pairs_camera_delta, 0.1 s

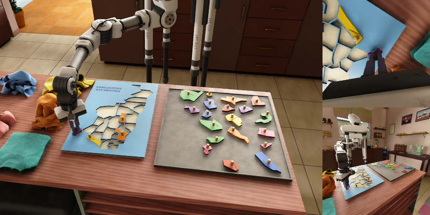R -363 87 1159, -1 77 64, -83 35 -43, 9. Base. Camera 1631, 1 -77 -64

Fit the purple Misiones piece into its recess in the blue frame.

position x=+0 y=+4 z=+3 grip=-9 | base forward=+0 left=+0 turn_left=+0.0
